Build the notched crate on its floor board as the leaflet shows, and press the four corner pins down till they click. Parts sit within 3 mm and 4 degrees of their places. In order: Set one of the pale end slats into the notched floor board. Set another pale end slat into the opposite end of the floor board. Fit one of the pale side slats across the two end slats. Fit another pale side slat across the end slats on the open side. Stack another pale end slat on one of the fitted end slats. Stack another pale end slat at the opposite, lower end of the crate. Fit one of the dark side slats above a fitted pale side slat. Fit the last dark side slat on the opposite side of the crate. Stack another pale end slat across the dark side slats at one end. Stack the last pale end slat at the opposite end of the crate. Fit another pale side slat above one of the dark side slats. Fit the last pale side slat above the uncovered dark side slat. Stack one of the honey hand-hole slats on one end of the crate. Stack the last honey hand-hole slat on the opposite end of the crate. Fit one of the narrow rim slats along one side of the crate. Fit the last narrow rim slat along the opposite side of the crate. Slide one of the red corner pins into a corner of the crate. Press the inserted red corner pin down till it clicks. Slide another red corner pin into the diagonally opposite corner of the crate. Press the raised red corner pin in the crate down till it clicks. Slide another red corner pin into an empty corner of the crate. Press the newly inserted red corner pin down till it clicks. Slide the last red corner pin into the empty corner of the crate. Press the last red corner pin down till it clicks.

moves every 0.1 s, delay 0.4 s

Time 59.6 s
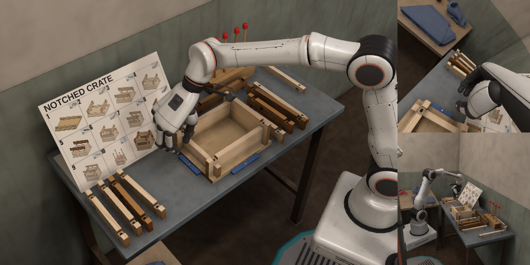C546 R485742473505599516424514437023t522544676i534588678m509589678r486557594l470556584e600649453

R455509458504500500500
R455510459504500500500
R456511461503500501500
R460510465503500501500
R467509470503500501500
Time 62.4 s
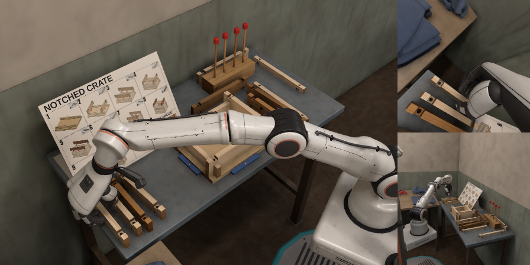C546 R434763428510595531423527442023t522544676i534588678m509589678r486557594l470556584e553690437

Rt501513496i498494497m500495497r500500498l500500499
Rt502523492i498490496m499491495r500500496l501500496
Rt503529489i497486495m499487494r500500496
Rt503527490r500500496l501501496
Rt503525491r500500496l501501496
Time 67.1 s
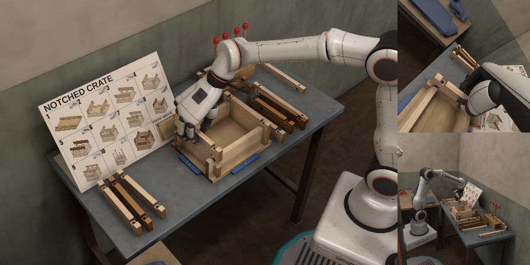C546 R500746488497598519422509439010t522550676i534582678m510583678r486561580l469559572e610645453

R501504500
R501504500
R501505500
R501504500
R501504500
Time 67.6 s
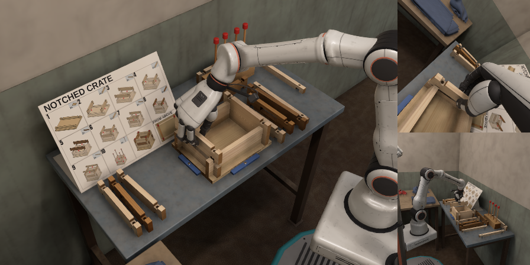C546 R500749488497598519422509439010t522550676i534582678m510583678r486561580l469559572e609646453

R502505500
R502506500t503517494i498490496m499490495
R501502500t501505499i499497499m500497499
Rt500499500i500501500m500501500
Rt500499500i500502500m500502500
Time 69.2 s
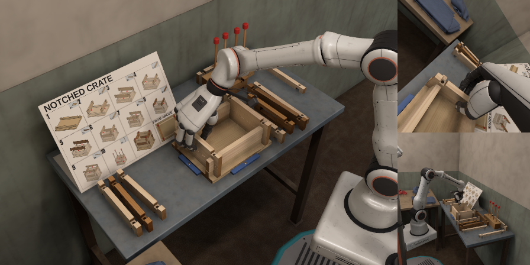C546 R500753488497598519422509439027t521542677i534590678m509590678r486558587l469556579e608646454

R501496500r500500503l501500502
R501486500500501501500r500500503l501499501
R501474501499504500500r500499502
R502466506499512499500
R502466515498519499500
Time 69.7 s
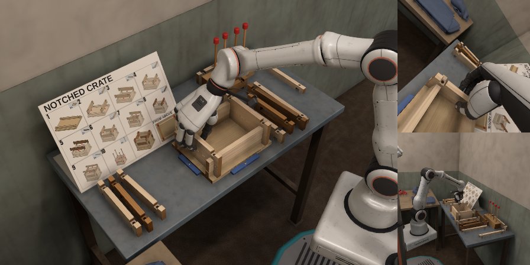C546 R500753488497598519422509438027t521542677i534590678m509590678r486558591l469556584e608646454

R504473527498524498500
R506482538498526498500
R506492544498526499500
R507501547498527499500
R507507547498527499500
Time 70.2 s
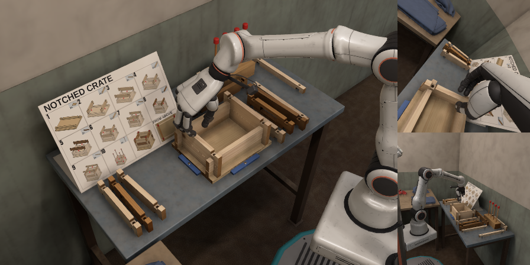C546 R501739493502599517410509456027t522542677i534590678m509590678r486557594l470555585e613645452

R508510546498526499500
R507513545498526500500
R507515545498526500500
R508516544499526500500
R508518543499527500500
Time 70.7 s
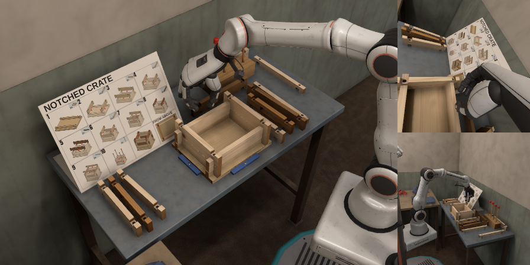C546 R504738517511599507401511505027t521542677i534590678m509590678r486557594l470555585e612645455

R508520543499527501500
R507521540499525501500
R507520535499522501500
R506518526500518501500
R504517516501511501500
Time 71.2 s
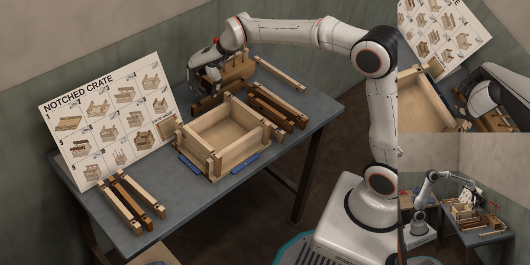C546 R508747540512599495415513552027t521542677i534590678m509590678r486557594l470555585e606649464

R501515505501504500500
R501509500501501500500
R501503499
R501500499
hold
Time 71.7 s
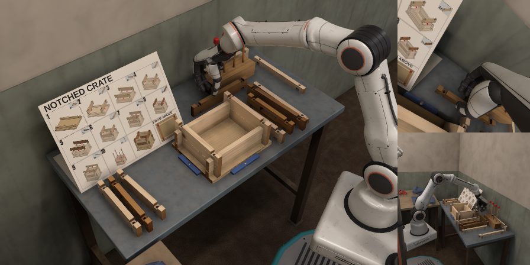C546 R510756554508599489436514575027t521542677i534590678m509590678r486557594l470555585e601653471

hold
R501501499
R500508499
R500517499
R500523499
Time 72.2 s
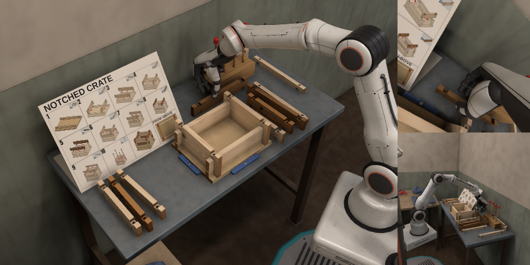C546 R510758554508599490437513576027t521542677i534590678m509590678r486557594l470555585e600654472

R500521500t500503500i500497500m500498500
R501512500t500505500i500495500m500496500
R501505500t500505500i500495500m500496500
Rt500505500i500494500m500496500
Rt500505500i500494500m500496500
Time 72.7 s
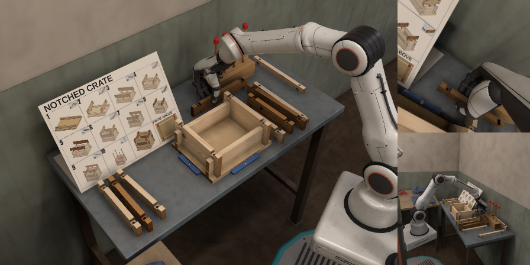C546 R510766554508599490436513576027t521542677i534590678m509590678r486557594l470555585e598655473

Rt500505500i500494500m500496500
Rt500500499i499500499m500495500
R501499499t500503499i499497499m500499500
Rt501514496i498493498m500496498r500501498l500500498
Rt502524493i498488497m499493496r500500496l501500496
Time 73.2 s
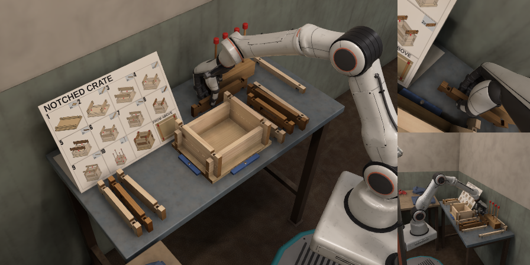C546 R510769554508599490436513576014t522548677i534583679m509584678r486557594l470555585e597656474

Rt503530490i497485495m499488494r500500496
R501498500t503528490i497485494r500500496l501501496
R501488500t503528490i497484494m500487494r500500496l501501496
R500476499r500500496
R499464494r500501496l500501497
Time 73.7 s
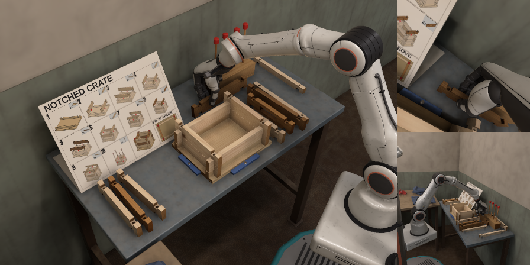C546 R510769554508599490436513576011t521550677i534581679m509582678r486557591l470555582e597656474

R497458488501499500500r499501496l500501497
R494456478501500501500
R492457469501500501500r499501497l500501497
R490460463501500500500
R489462461501500500500
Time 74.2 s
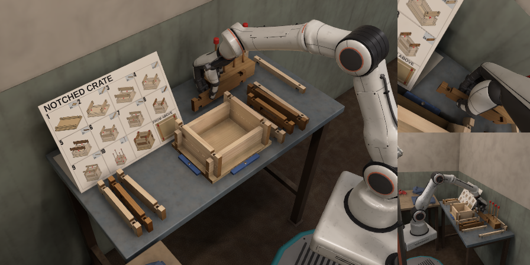C546 R509758553507599490436512576010t521550677i534581679m510583678r486558584l470557576e600654471

R488464458501500501500r500502498l500501499
R488468456501500501500
R487477454501501500500
R486488454500501500500
R489507465500500501500
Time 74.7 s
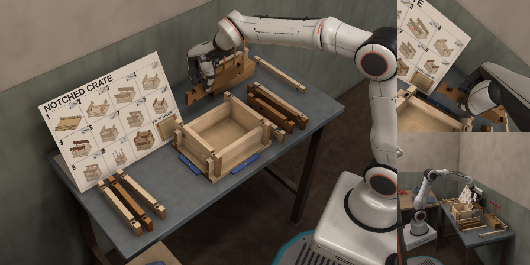C546 R504736535505600493436509577010t521550677i534581679m510583678r486558581l469558573e607648459

R494523478
R498526490
R500519498500500500500
R501509500
hold
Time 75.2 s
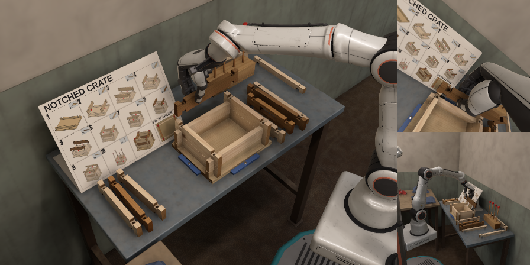C546 R497731514504600495437506578010t521550677i534581679m510583678r486560580l469559572e612645451

hold
hold
Rt504528490i497485495m498486493r500501499
R502501500501502500500
R502504500502503500500
R502505500502503500500
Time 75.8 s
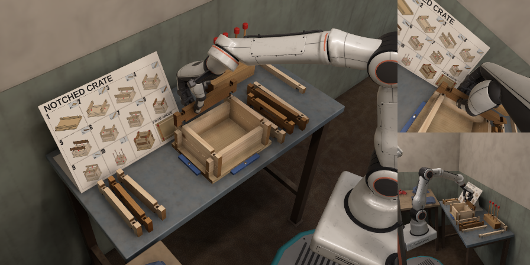C546 R497738512504600495437506577010t521550677i534581679m510583678r486560580l469559572e610645451

R501504500
R501504500501501500500
R501504500
R501505500
R501504500
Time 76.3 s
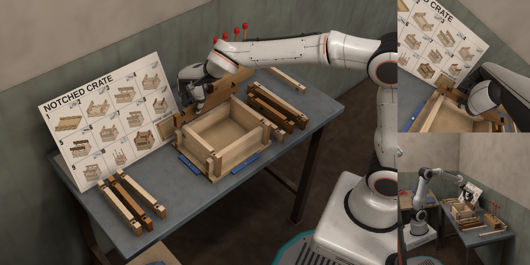C546 R497740513503600497440504580010t521550677i534581679m509582678r486561579l469559572e610645450

R501504500
R501504500
R501505500
R501504500
R501504500
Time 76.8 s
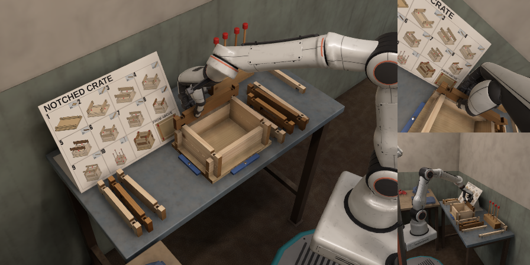C546 R497743513503600498441504580010t521550677i534581679m509582678r486561579l469559572e609645451

R501504500
R501503500t503518494i498490496m499491495
R501501500t501504499i500498499m500498499
Rt500499500i500501500m500501500
Rt500499500i500502500m500502500
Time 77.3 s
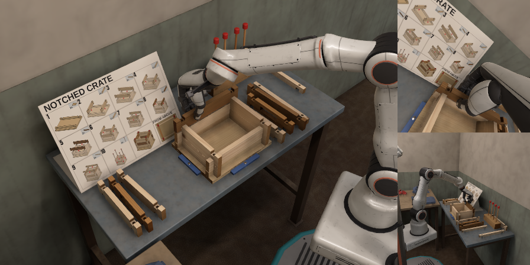C546 R497746513503600498441504580010t521550677i534581679m509582678r486561579l469559572e608646451

Rt500499500i500502500m500502500
Rt500498500i500502500m500502500
Rt500495500i499507500m500505500r500499502l500499502
Ri499505500m500504500r500497508l501496504
Rt500499499i500503499m500502500r500497509l501497507
Rr500496506l501499504
Rr500500506l501500503
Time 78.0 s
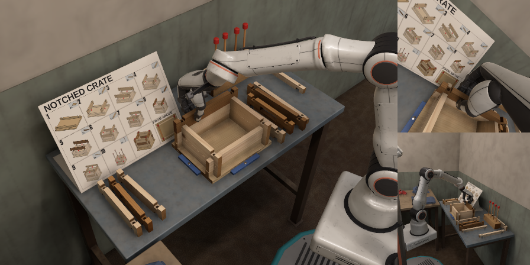C546 R497747513503600498441504580016t521547677i534584679m509585678r486561579l469559572e608646451

Rr500501505l501500502
Rl500500502
Rr500500502l500500502
Rl500500502
R501495500l501500503
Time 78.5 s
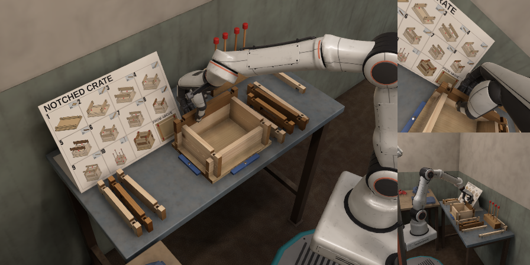C546 R497747513503600498441504580023t521545676i534588678m509589678r486556588l469556579e608646451

R502485500
R506474502500504500500l501500502
R518470508500512500500l500500501
R531474514500519500500
R542481520500523501500
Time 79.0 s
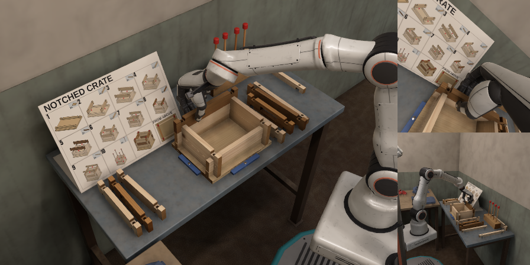C546 R497746513504600498441504580023t521545676i534588678m509589678r486557593l470556583e608646451

R549490523500524500500
R553497525500525499500
R553500525500525499500
R553503525501526499500
R552507525501526498500
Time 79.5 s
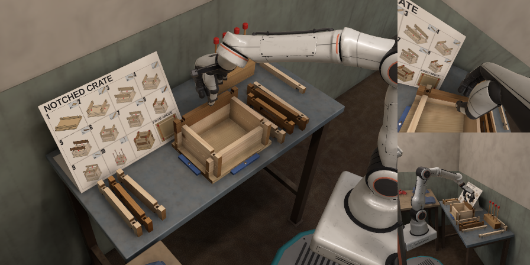C546 R511733520501600497467503594023t521545676i534588678m509589678r486557593l470556584e616644448

R551510525501525498500
R550513524501525498500
R550516524501525498500
R549520524500525498500
R547525523500526499500
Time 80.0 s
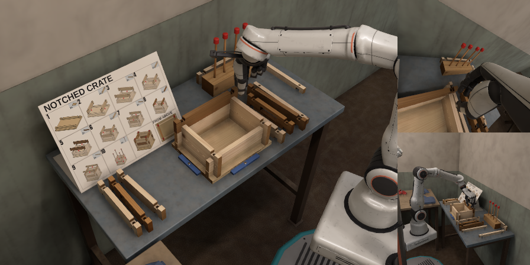C546 R538734533499600498513503599023t521545676i534588678m509589678r486557593l470556584e623642446

R542530519501525498500
R531534514501522498500
R518533509501517498500
R509527504501510499500
R503517501
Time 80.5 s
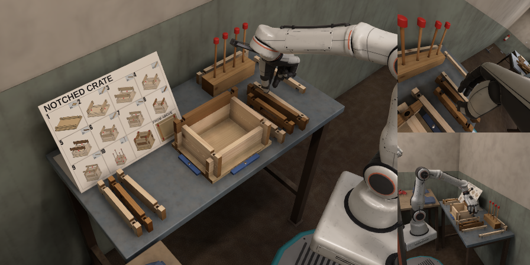C546 R564744546498600498557502582023t521545676i534588678m509589678r486557593l470556584e622643450

R501508499500501499500
hold
hold
hold
R501501500
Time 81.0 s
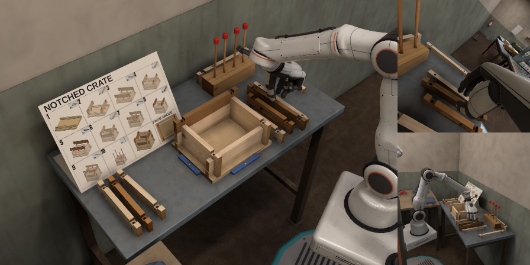C546 R571758549499600499573501568023t521545676i534588678m509589678r486557593l470556584e615645458

R501504500
R501505500
R500505500
R500505499
R501505499
R501505499
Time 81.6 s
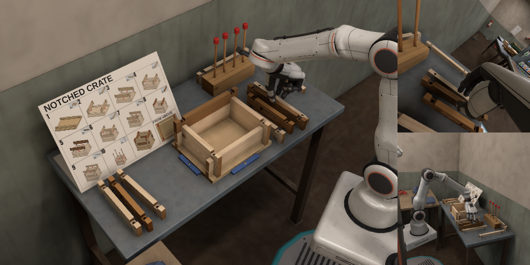C546 R571759549500600499573500568023t521545676i534588678m509589678r486557593l470556584e614645458

R501505500
R500505500
R501505500
R501505499
R501505500
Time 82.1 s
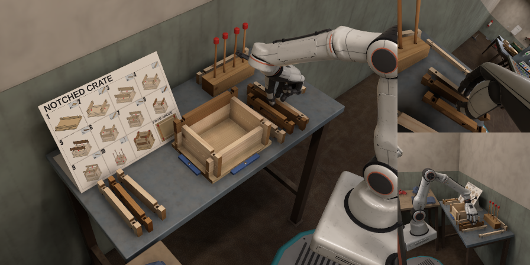C546 R571762549500600499573500568023t521545676i534588678m509589678r486557593l470556584e613646459

R500505500t500499500
R500504500t500503500i500496500m500495500
R500503499
Ri500495500m500495500
Rt500503501i500495500m500495500
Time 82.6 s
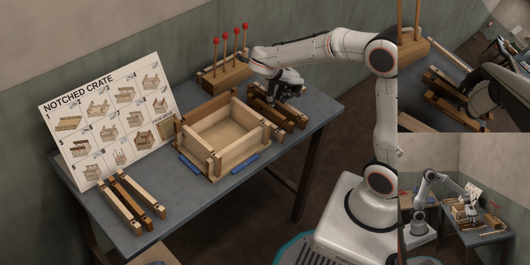C546 R571765549500600499573500568023t521545676i534588678m509589678r486557593l470556584e612646461

Ri500495500m500495500
Rt501500500i499500500m500499500
Rt501511496i498496498m500496497r500500498l500500498
Rt502522492i498492496m500492495r500500496l501500496
Rt503526490i498488495m499488494r500500496l501501496
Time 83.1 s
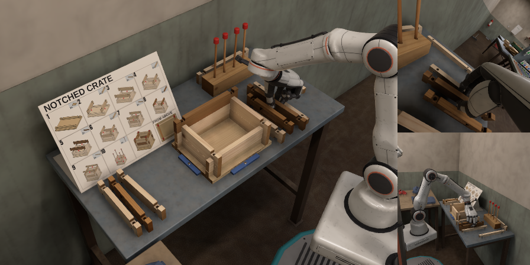C546 R571767549500600499573500568014t521547677i534583678m509583678r486557593l470556584e612647461

Rr500500496l501501496
Ri498487496r500500496l501501497
Rt502524492m500487495r499500496l501501497
R501491500r499501496l500501497
R501478500
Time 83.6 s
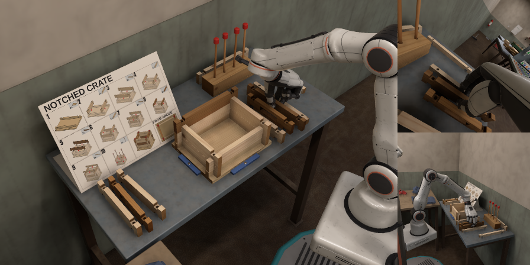C546 R571767549500600499573500568010t521550676i533582677m509582677r486557590l470556581e612647461

R500465499501495500500m499488494r500501496l500501497
R500456498501489500500
R498449494500482499500t502525491r500501497l500501497
R494446488500476499500
R488449480501473500500r499502499
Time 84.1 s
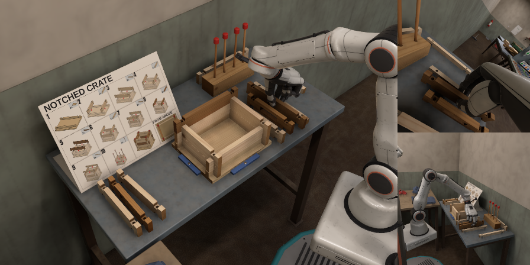C546 R571763549500600499573500568010t521550676i534581678m509581678r486557584l470558576e613646460

R483454472501473500500
R479464464500473500500r500502499
R474473459500473500500
R472483455500473500500
R470490453500473501500
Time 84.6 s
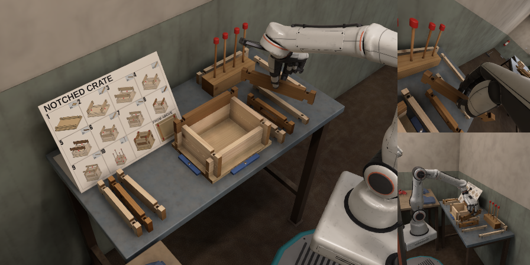C546 R568737544501600501544499590010t521550676i534581678m509581678r486559580l469559573e629642443

R470498452499473501500
R469504452499473501500
R470510453499473502500
R470514454499472502500
R473517459499475502500
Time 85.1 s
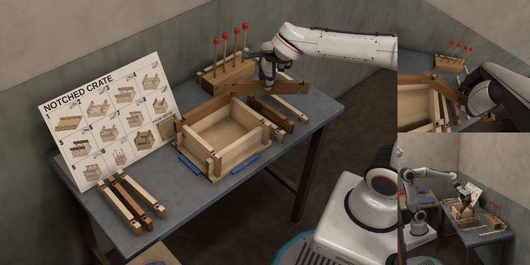C546 R554723522501600503494497600010t521550676i534581678m509581678r486560580l469559572e646643432

R477519465498478502500
R486520477498485501500
R494519489498492501500
R498514496
R500506500499499502500
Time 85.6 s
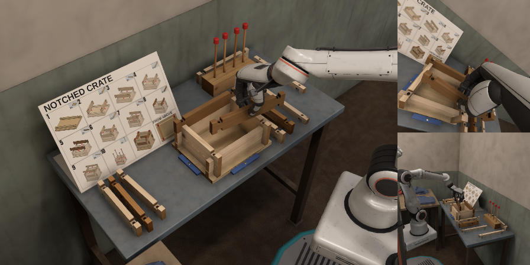C546 R538729498499600504446496584010t521550676i534581678m509581678r486560580l469559572e654645431

hold
hold
hold
R500500500
hold
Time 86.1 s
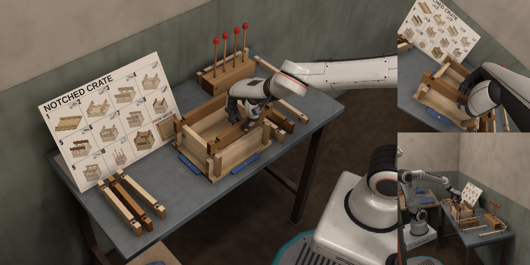C546 R534736491498600503434497575010t521550676i534581678m509581678r486560580l469559572e654645432

R500502500500501499500
R499504501500502499500
R498505501500502500500
R499505500
R500505500500501500500
R501505500
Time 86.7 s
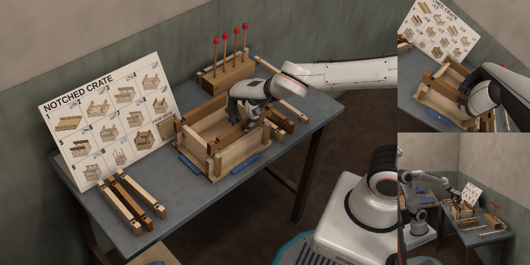C546 R534737491498600503434497575010t521550676i534581678m509581678r486560580l469559572e654645432

R501505500
R501505500
R500505501
R500505501
R500504500
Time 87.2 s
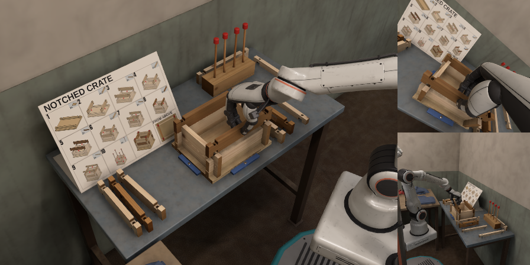C546 R533740491498600503436497577010t521550676i534581678m509581678r486560580l469559572e652644433

R501504500
R501506500
R500506500
R500505500t502523492i498489496r499501499
R500503500t501511496i499495498m499494497
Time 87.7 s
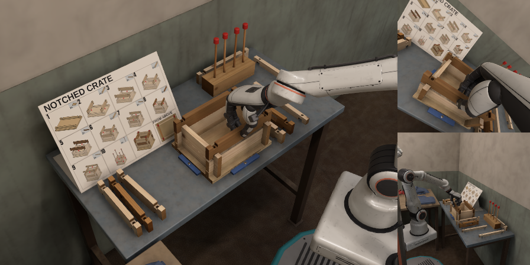C546 R533743491498600503436497577010t521550676i534581678m509581678r486560580l469559572e651644434

Rt500499500i500501500m500500501r500499500
Rm500501500r501499500
Rt500499500i500502500m500502500
Rt500499500i500502500m500502499
Rt500497500i500503500m500503500
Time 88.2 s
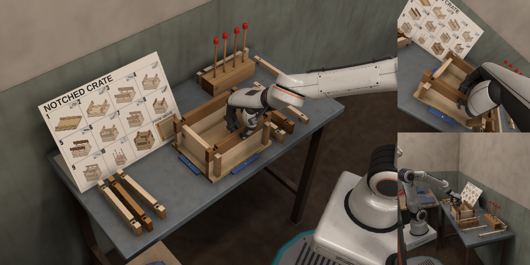C546 R533745491498600503436497577011t521549676i534582678m509582678r486561579l469559572e650644434

hold
Rt500499500i500503500m500503500r500499502l500499502
Rr499499505l501496504
Rr499499505l501497507
Rr499498509l501499504
Rr500499507l501500503
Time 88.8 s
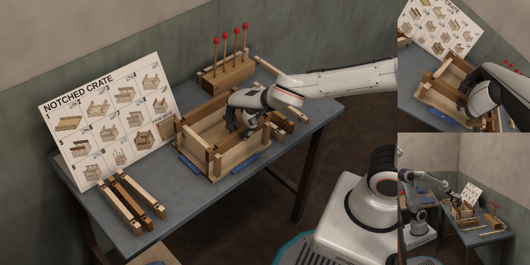C546 R533746491498600503436497577020t521545676i534586678m509586678r487560580l469559572e650644434

Rr500499506l500500502
R501492500l500500502
R500481500500501500500r500500503l500500502
R491474495499507499500l501500502
R478474488497515498500l501500502
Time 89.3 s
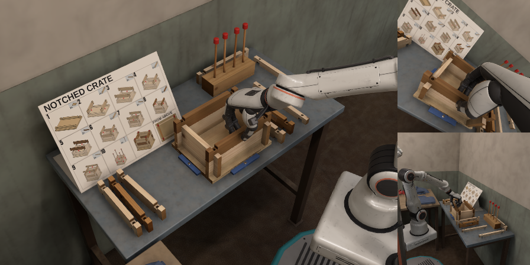C546 R533746491498600503436497577021t521545676i534588678m509588678r486557590l470556579e650644434

R465482481496521497500l501500503
R456491476495524497500
R451499473494525497500
R450503472494525498500
R451506473495525498500
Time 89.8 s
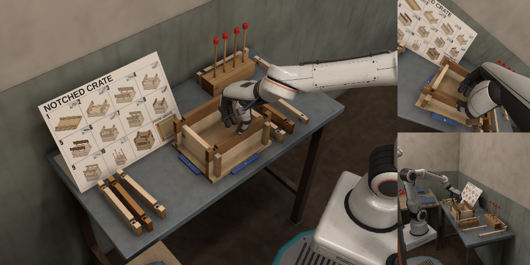C546 R527735487500600500448500586021t521545676i534588678m509588678r486557594l470556583e648643436

R452508473494525499500
R453511473494525500500
R454512474494525501500
R455514474494525501500
R456515474494525502500
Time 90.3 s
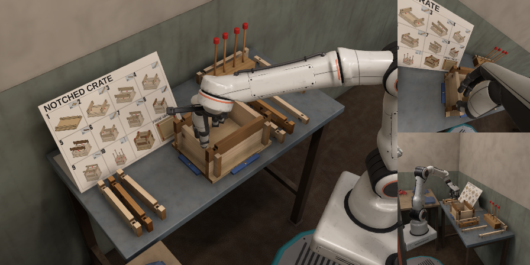C546 R501735473502600491494509599021t521545676i534588678m509588678r486557594l470556585e613644442

R457517474494524503500
R460518477495523503500
R466520480495521503500
R472524483496519503500
R479524488497515503500
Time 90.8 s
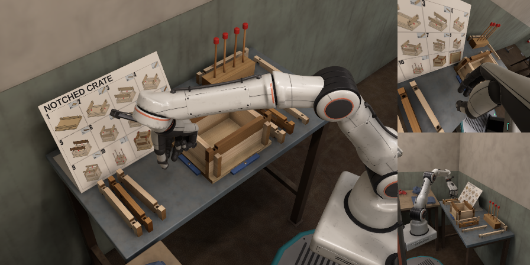C546 R478741459495598483536517592021t521545676i534588678m509588678r486557594l470556585e578660439

R489521494498509503500
R497514499498503502500
R501506501
R501500501
hold
